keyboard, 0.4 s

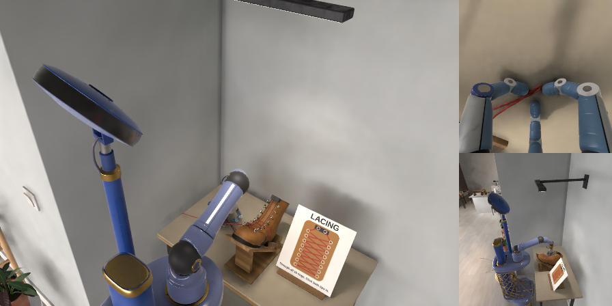R 24 1374 1353, 0 100 -1, 50 1 86, 27, tips 0 -21 133, 18 10 132, -19 11 133. Base. Camera 2174, 1 57 82, 100 -2 0

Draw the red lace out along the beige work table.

> x9 thumb 0 6 0 index -4 -3 -1 middle 4 -2 0
